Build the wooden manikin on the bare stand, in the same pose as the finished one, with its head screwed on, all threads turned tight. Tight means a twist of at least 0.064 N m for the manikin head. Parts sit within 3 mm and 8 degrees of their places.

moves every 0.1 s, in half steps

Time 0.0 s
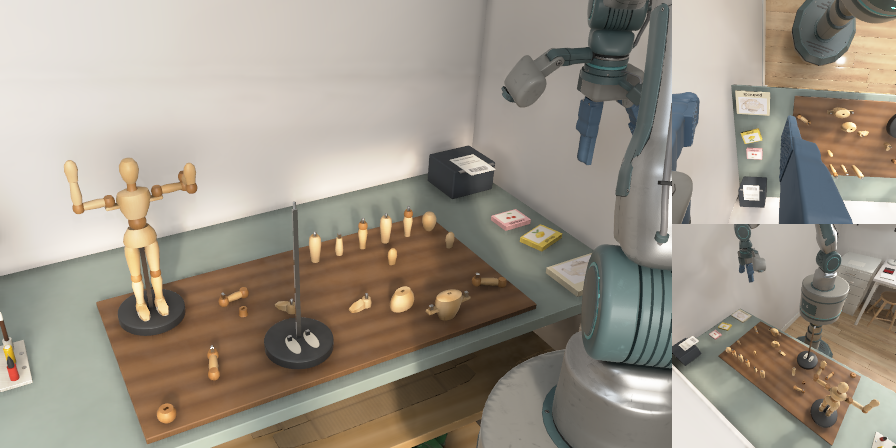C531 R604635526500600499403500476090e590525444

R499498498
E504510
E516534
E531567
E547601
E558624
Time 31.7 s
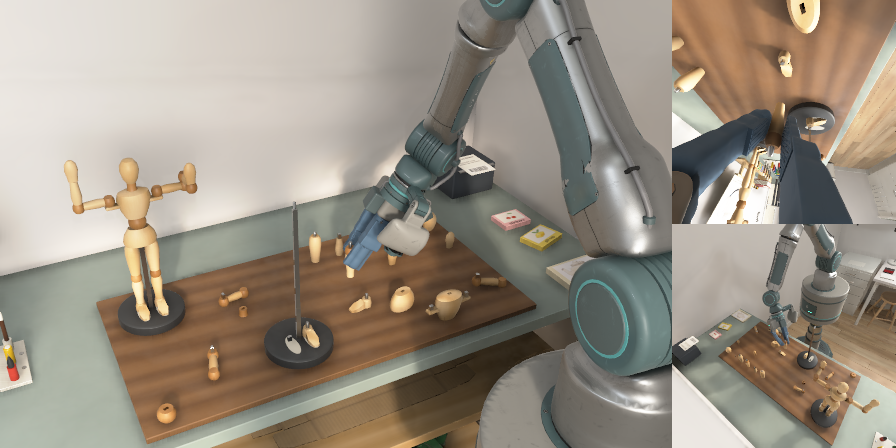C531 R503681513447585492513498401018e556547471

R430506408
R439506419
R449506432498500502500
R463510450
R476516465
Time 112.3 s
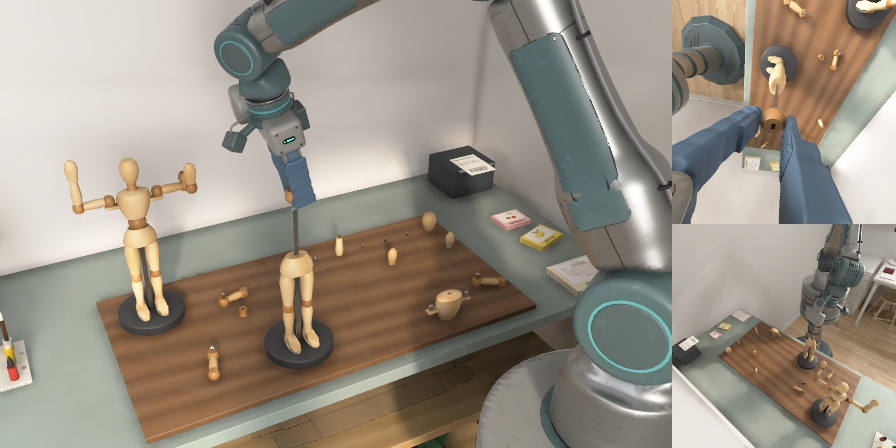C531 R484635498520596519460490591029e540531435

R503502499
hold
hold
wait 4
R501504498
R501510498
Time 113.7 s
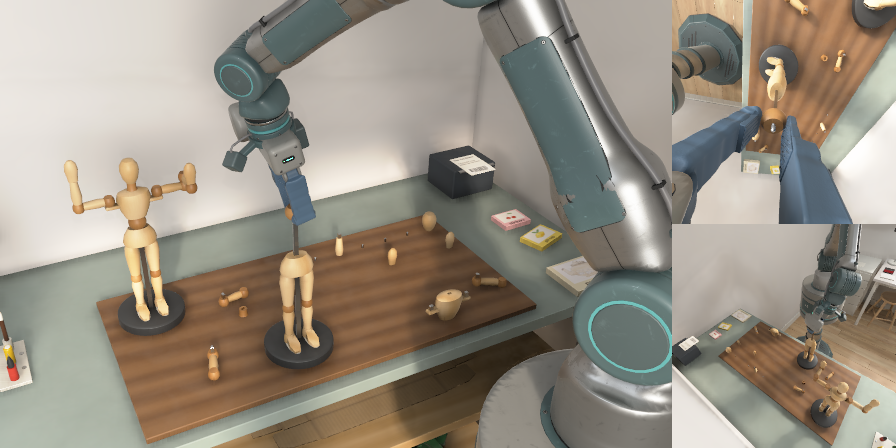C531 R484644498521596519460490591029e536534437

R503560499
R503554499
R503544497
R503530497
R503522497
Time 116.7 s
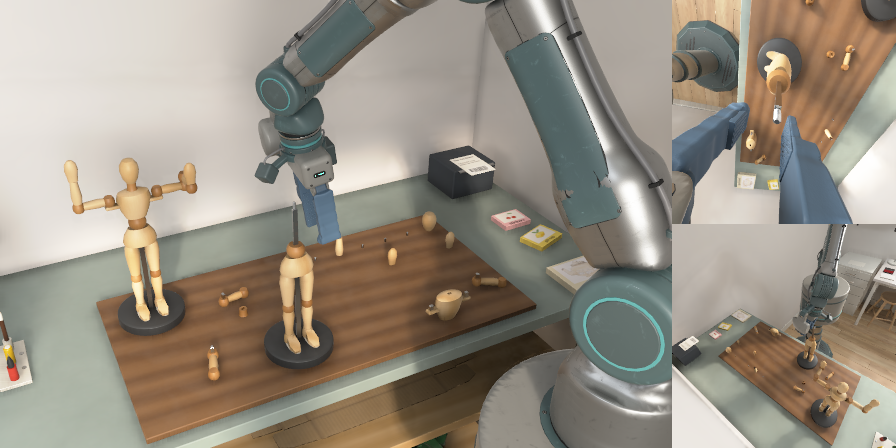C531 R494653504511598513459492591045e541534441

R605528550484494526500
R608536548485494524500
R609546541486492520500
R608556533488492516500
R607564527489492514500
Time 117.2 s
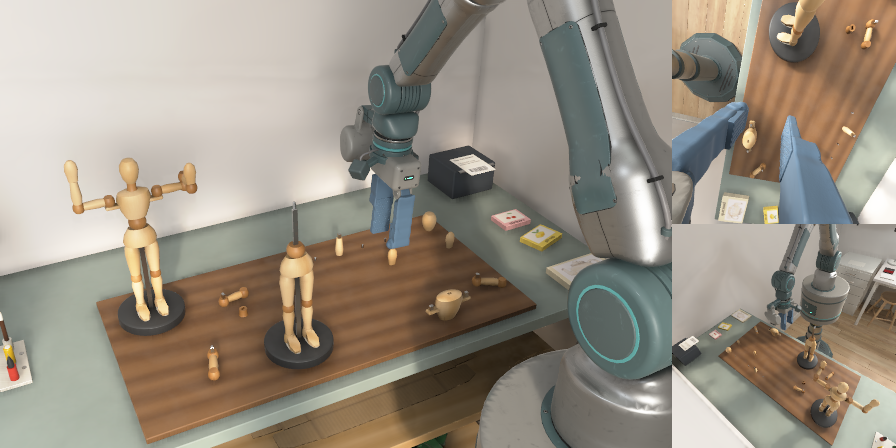C531 R521665515492600500455496589045e556533453

R606568526489492513500
R602570521491490509500
R597568517492490507500
R584562514494492506500
R569554512494494506500
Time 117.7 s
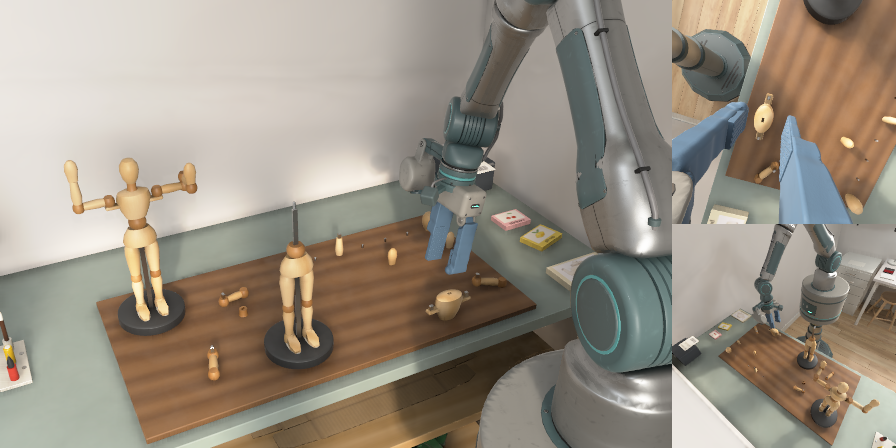C531 R545682520483598491449499586045e567542469

R545550506
R523548500497496501500
R505536496500498500500
R499522495
R498508496
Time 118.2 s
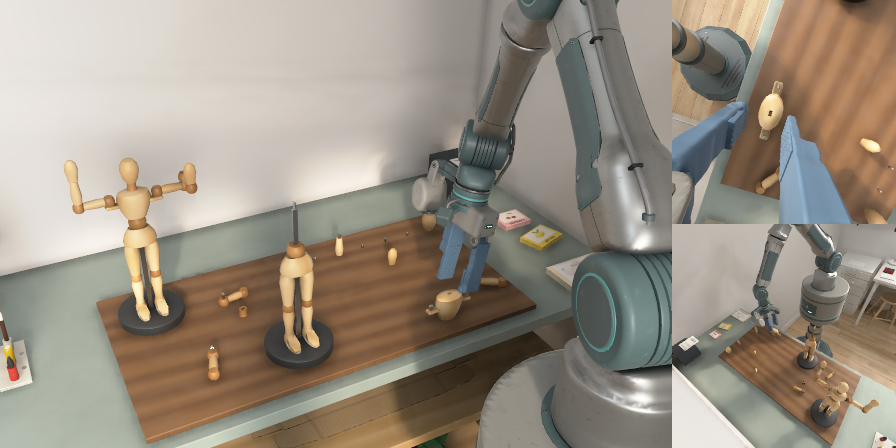C531 R549692520482598489447500585045e570549477

R499502497
hold
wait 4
R497496498
hold
R499498497
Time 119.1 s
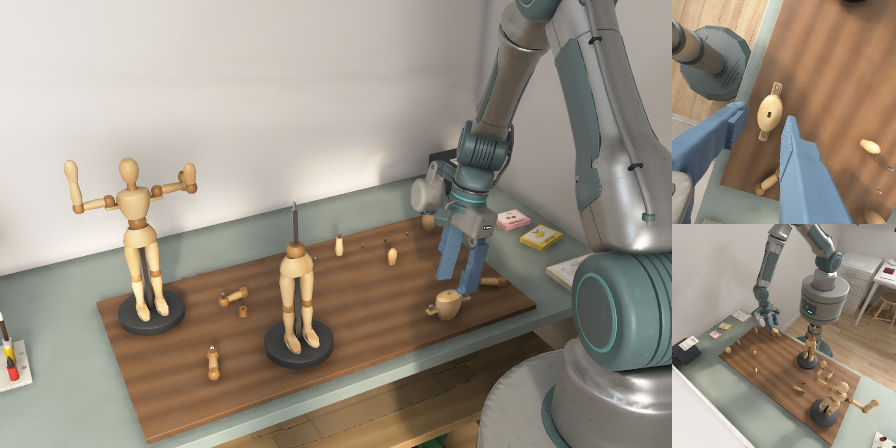C531 R549692520482598489447500585045e569549477

hold
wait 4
R498512496
R495526492498500499500
R492540490
R494540491
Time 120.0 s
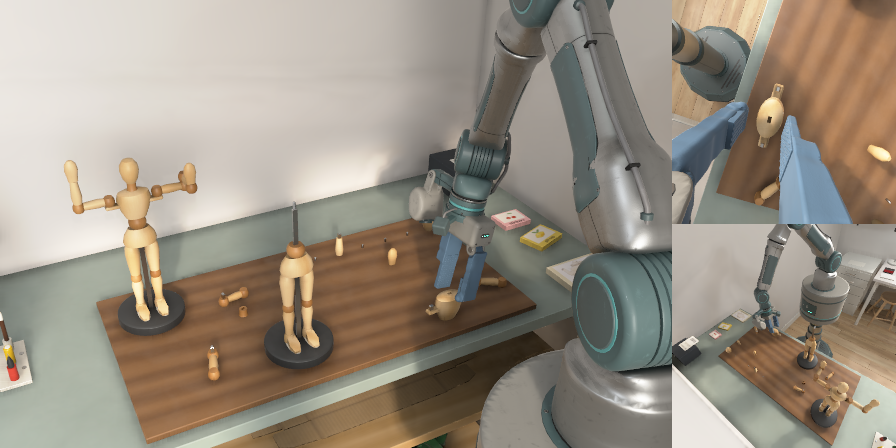C531 R548697519483598488447501585045e568552479

R495532492
R500518493
R500508496
hold
hold
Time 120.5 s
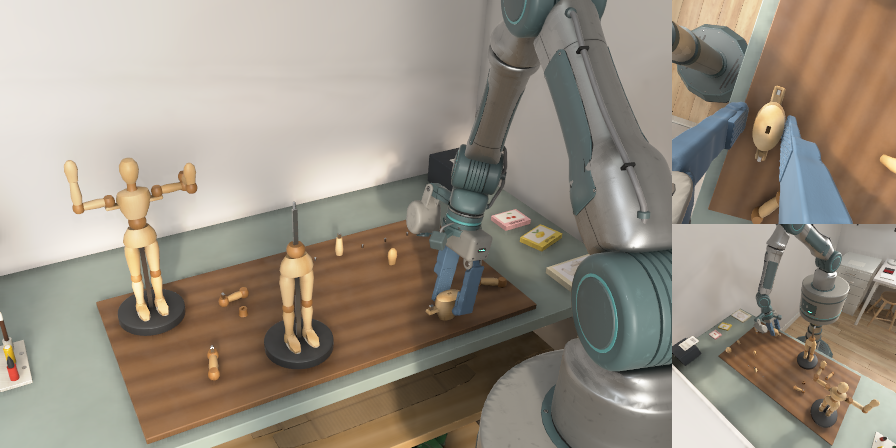C531 R547702518483598488447501585045e567556482

R499496497500500500486
hold
hold
R501498498
R501496498
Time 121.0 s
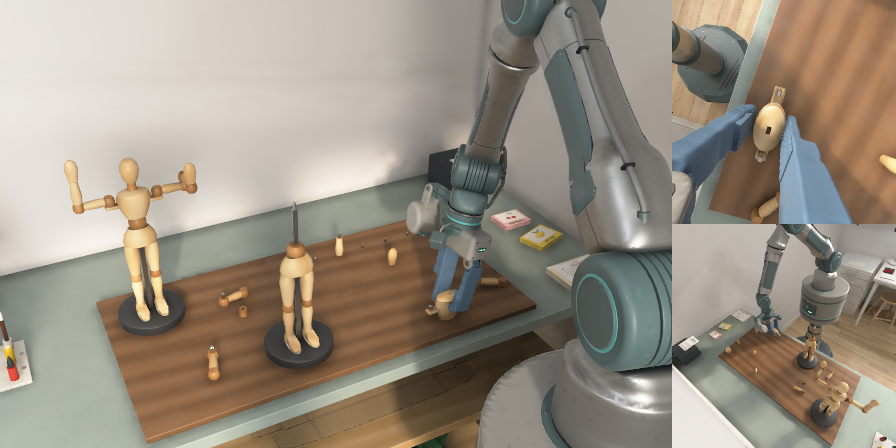C531 R547702518483598488447501585035e567555482

R501486498
R501472498502500501495
R499458497
R499454497
R500460500
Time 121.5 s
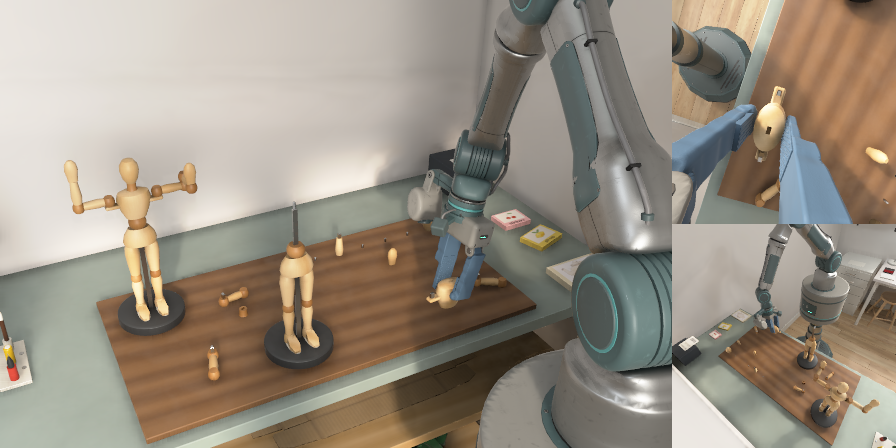C531 R547694518482598489447500585035e568551478

R500474500
R500488500
hold
hold
hold
R490484494
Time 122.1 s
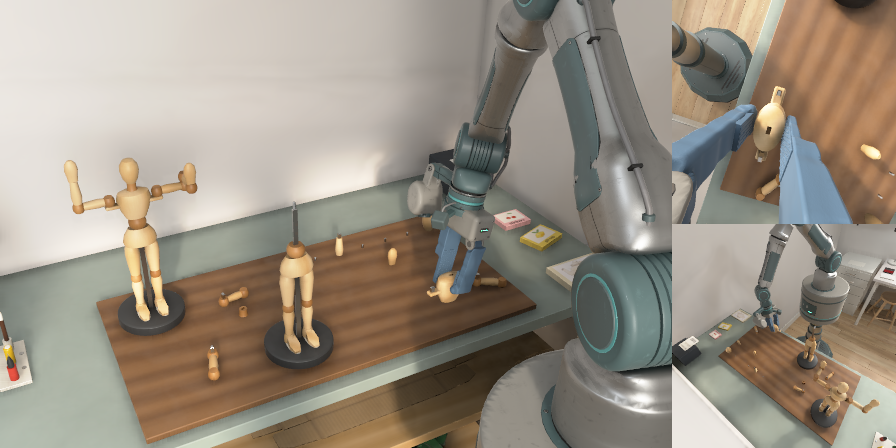C531 R547692519482598489447500585035e568549476

R476466490
R454438483
R434416478
R420398474
R415392471497502501500
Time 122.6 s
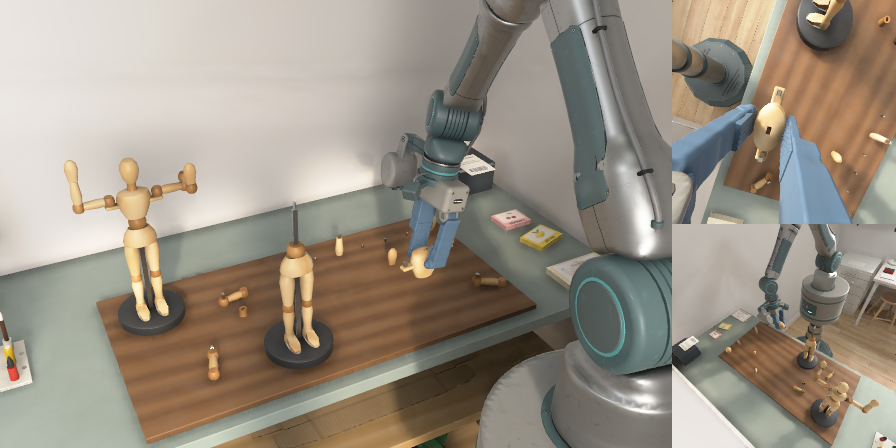C531 R532674514483598490447500585035e563539465

R413390473
R415390474
R413392474
R412392471499502502500
R409394469
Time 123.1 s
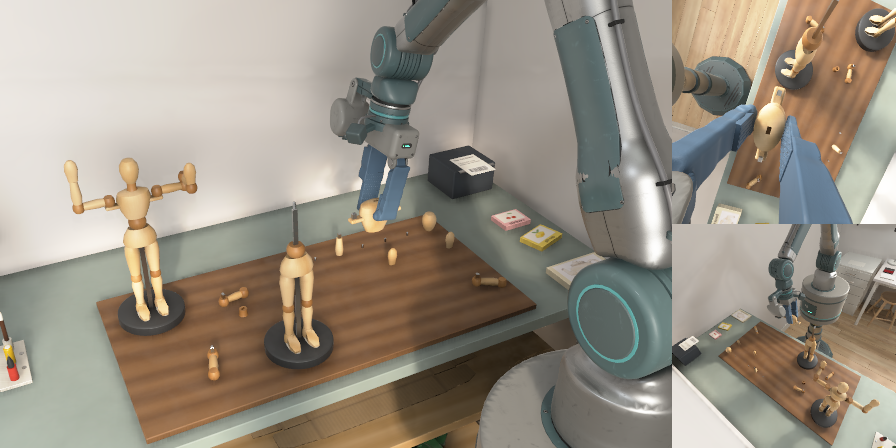C531 R510646507483598489449501586035e559530448

R407398469499502502500
R407410469499504502500
R410424468499506502500
R419442468
R430460470499504502500
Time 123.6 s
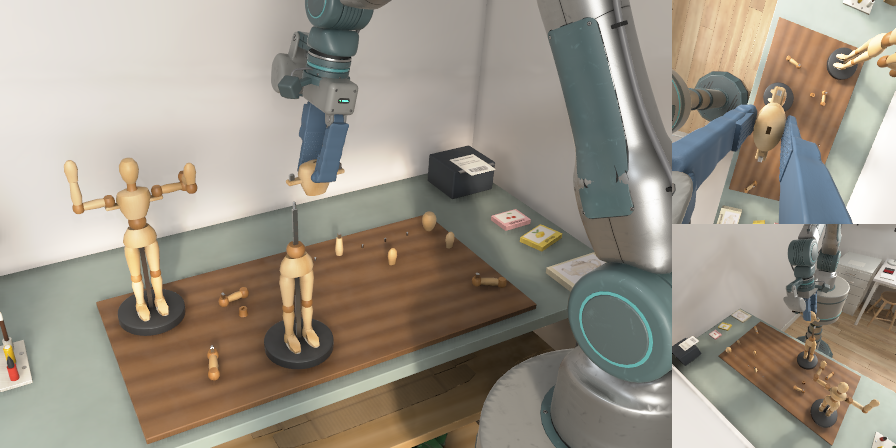C531 R487627499483598490452501588035e554527439

R448478479499504502500
R465494486500504500500
R482506491
R494514495
R502510496501500503500
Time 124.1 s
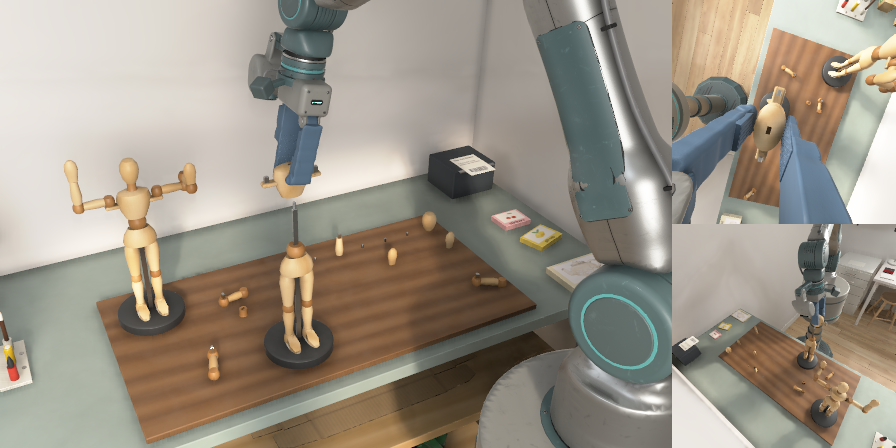C531 R480628497483598490454501589035e550528438

hold
hold
R503496499
hold
hold
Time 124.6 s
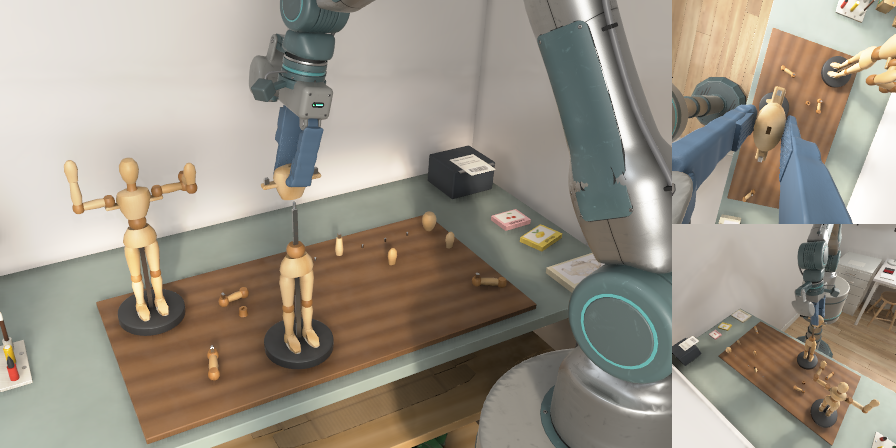C531 R480628497482598490454500589035e551528438

R504496500
hold
hold
hold
R504498497
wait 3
R505504498
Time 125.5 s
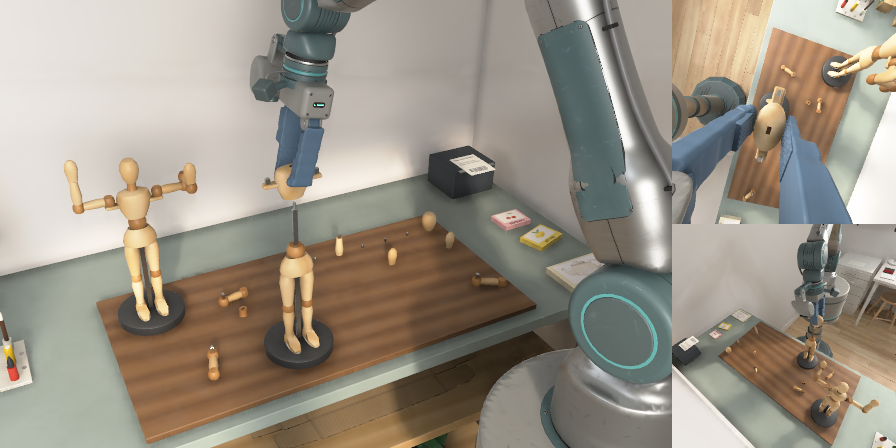C531 R481628497482598490454500589035e551528438

R506510496501500498500
R506510496
R504506497
R504504497
R504504497
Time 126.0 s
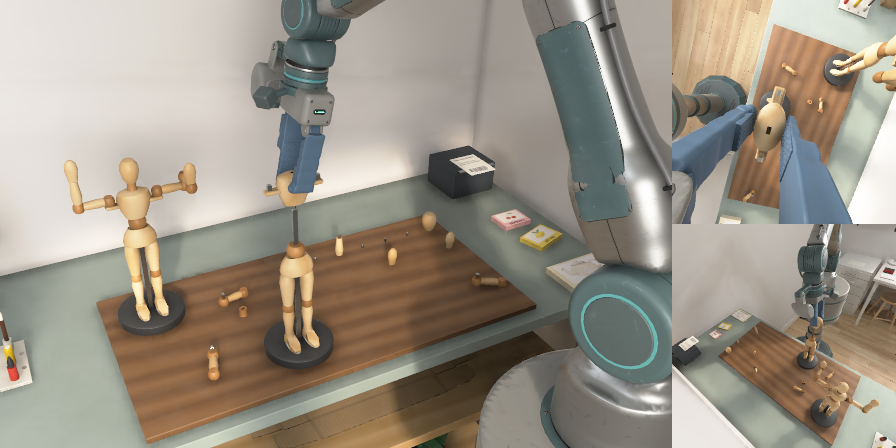C531 R481631497483598491454500589035e550528439

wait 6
R504496497
hold
hold
hold
hold
hold
R504502497
R504508497499502502500
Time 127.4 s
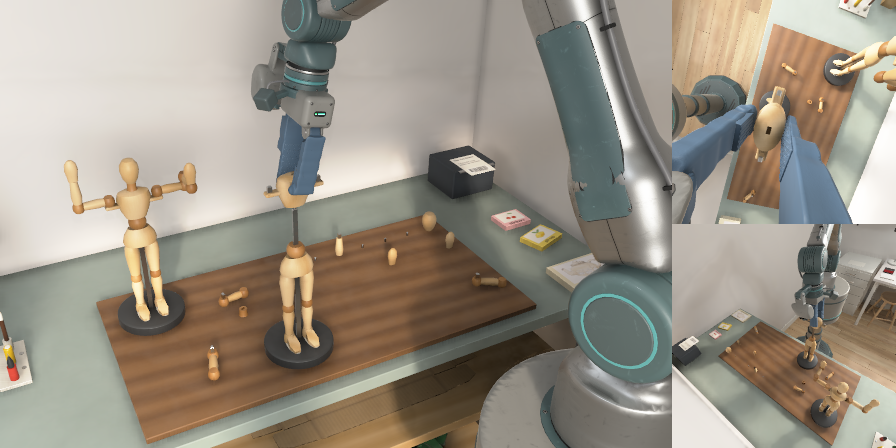C531 R481632497483598491454500589035e550528439

R504514497
R504520497
R504534497
R504550497
R504554497
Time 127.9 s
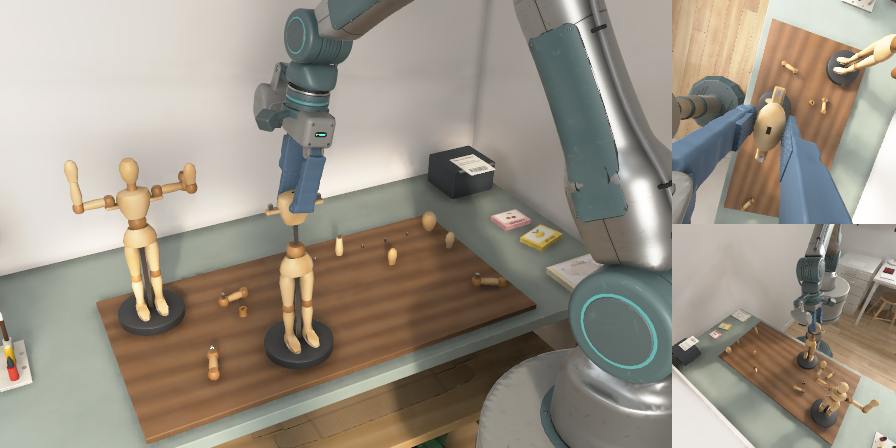C531 R481641497482598491455500589035e548530441

R504548497
R504536497
R504526497
R504518497
R504512497
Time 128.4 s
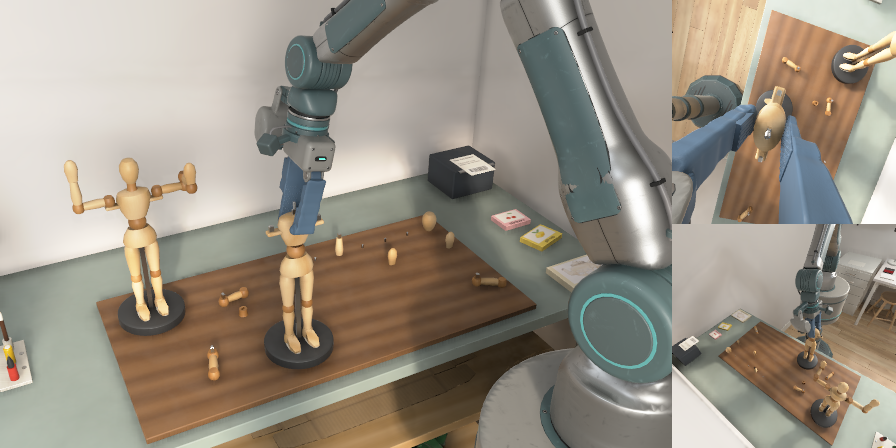C531 R481649497482598490454500589035e546533444

R504506497
hold
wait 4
R504498497501500498510
R504498497501500498508
R504498497500500500500
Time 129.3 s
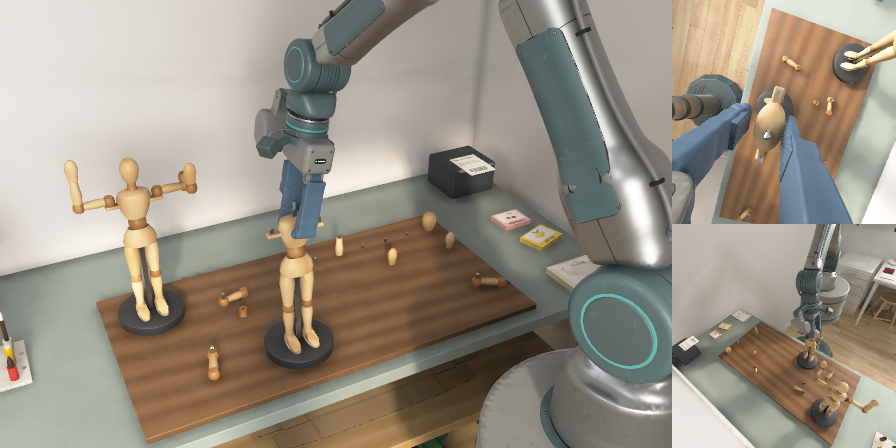C531 R481650497483598491455500589045e545533444

hold
hold
hold
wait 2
R506486501
R508470502
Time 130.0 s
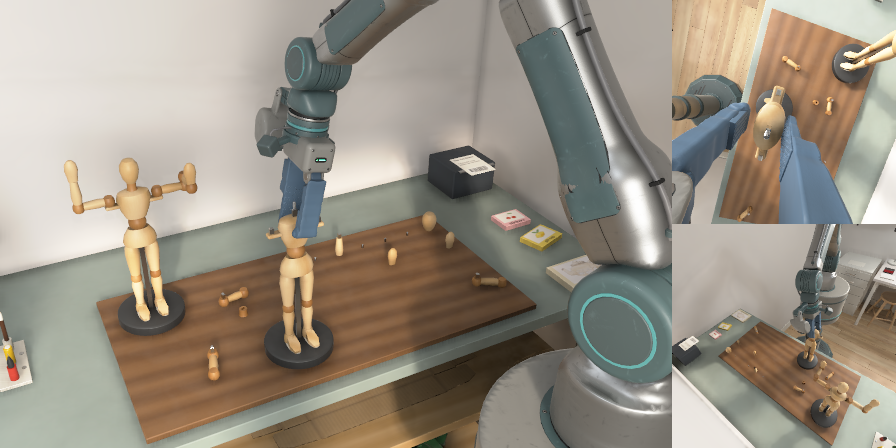C531 R481648497482598491454500589043e545533444

R515452505500496500500
R524446510502490501500
R542464519503478499500
R561488526504464497482
R583510536505446499500
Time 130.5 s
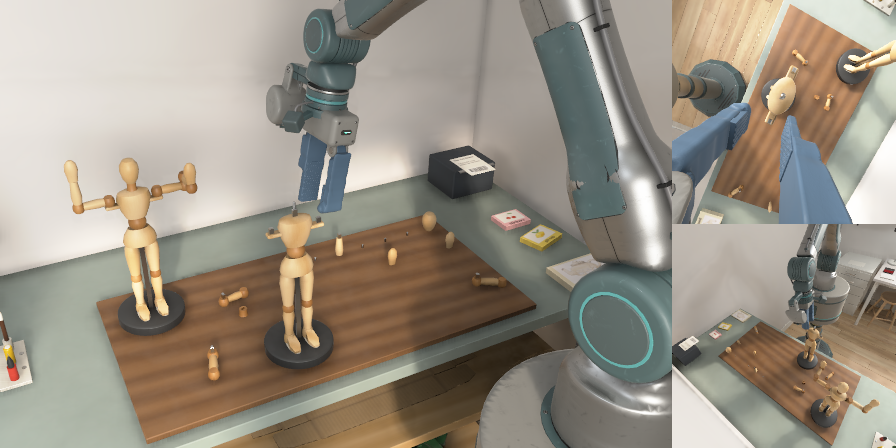C531 R491641502485598489438499579035e551530443

R600518542508432499500
R612522546508426499500
R613522548510424499500
R612528546510422501500
R608534546510422502500
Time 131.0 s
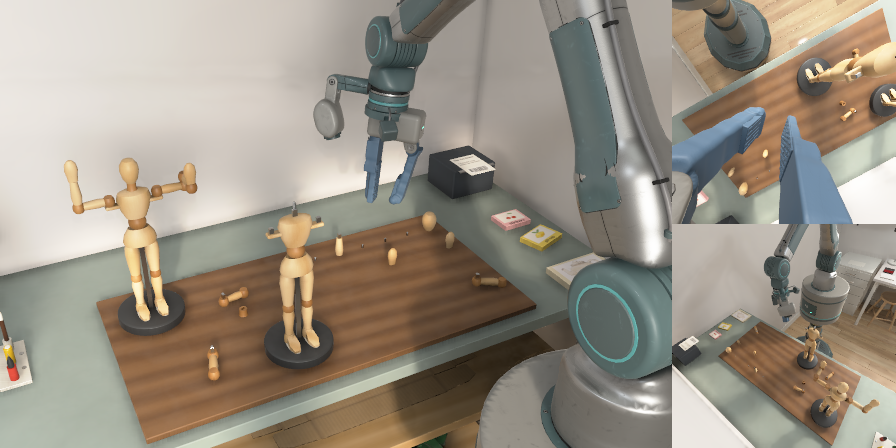C531 R518648514491599489403494524025e558531450

R606540544509422503500
R602548542509422503500
R599556540506422504500
R596562537506422505500
R594568537505422505500
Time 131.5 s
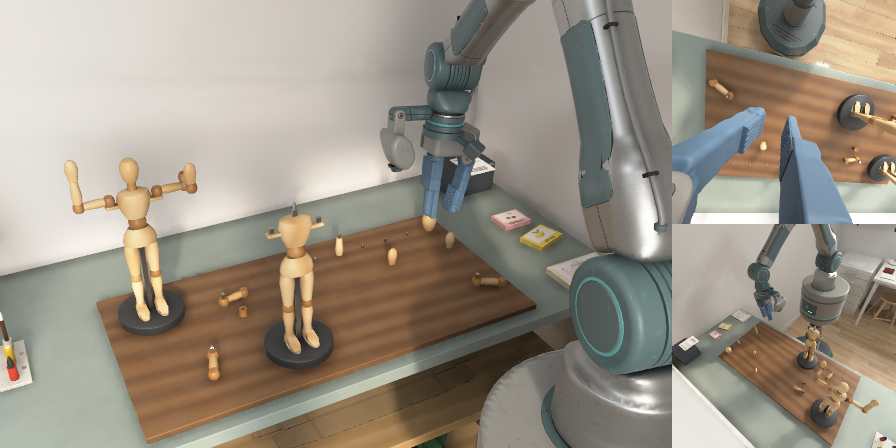C531 R543662525494599488410489457025e566536461

R592572534504424506500
R589576534504424505500
R588578534503424505500
R584576532501426504500
R579572529501430504500
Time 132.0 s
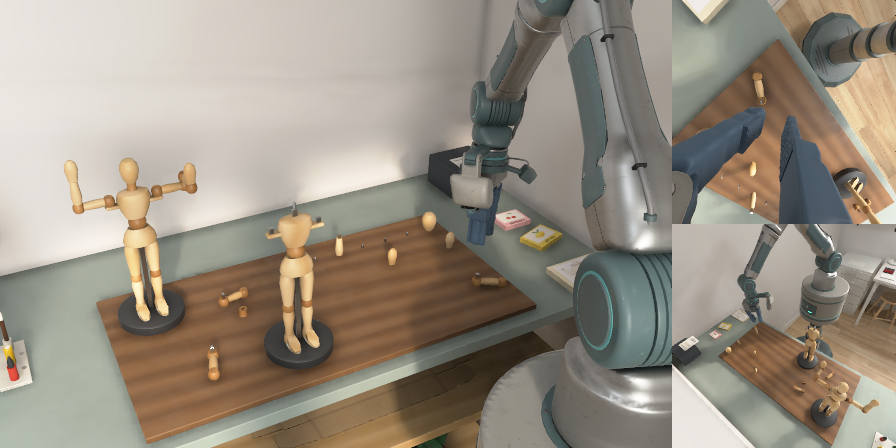C531 R566682534496599486457485411025e574548476

R568562524500438504500
R558554520501448504500
R541550511501464502500
R525550503500478500500
R510540497502490498500
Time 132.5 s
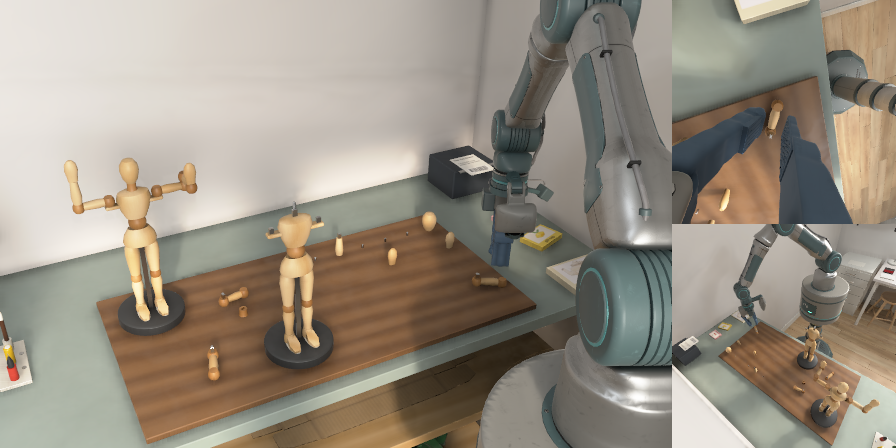C531 R577696538498599484490484402025e580559486

R502524496502496498500
R497508494
R500500498
hold
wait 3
R496498498
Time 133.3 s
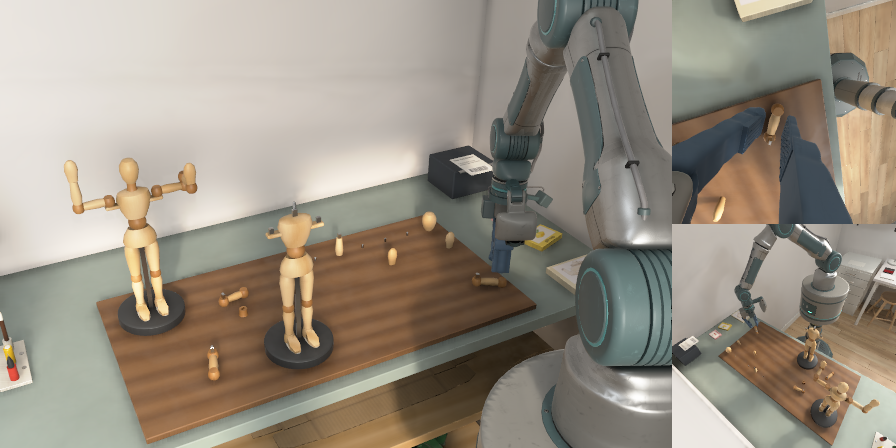C531 R577698537499599484491484402025e580561487

hold
R496498498
hold
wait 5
R502512496
R501528492
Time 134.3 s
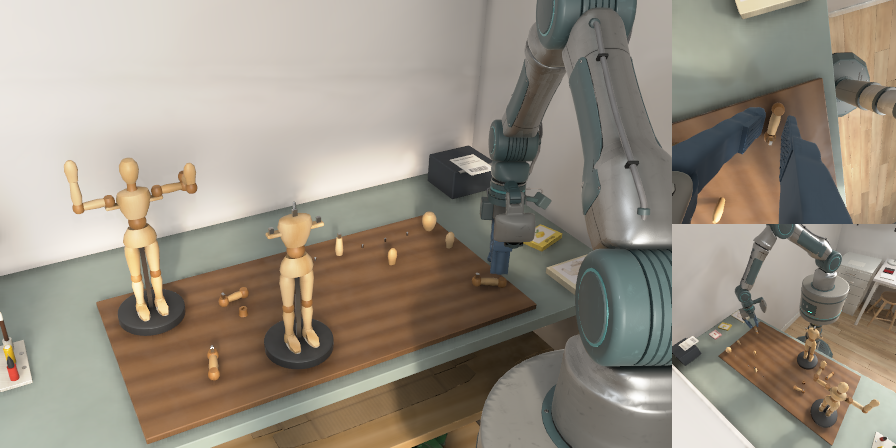C531 R577700537499599484491484402025e580562488

R501540492
R499538492
R499530494
R500520496
R500508498
